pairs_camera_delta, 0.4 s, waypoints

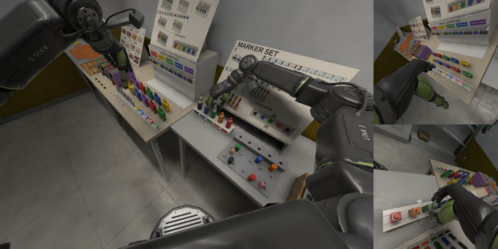R 144 -87 624, 0 65 76, -100 5 -4, 28, tips 15 25 124, 24 68 125, 6 68 125, -10 40 66, -21 39 59. L -212 -171 444, 0 66 75, 22 74 -64, 96, tips 15 12 123, 21 -106 124, 4 -106 125, -13 -107 122, -28 -104 102. Base. Camera 523, 0 -66 -75

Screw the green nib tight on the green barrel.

R: position x=-1 y=-1 z=+1 rotation rx=-0.2 ry=-25.5 rz=-29.3 grip=-10 thumb thumb_x=+0 thumb_y=+5 thumb_z=+0 index index_x=+0 index_y=-4 index_z=+0 middle middle_x=+0 middle_y=-5 middle_z=+0 ring ring_x=+0 ring_y=+0 ring_z=+0 little little_x=+0 little_y=+0 little_z=+0 | L: position x=-1 y=+0 z=+1 | base forward=+0 left=+0 turn_left=+0.0
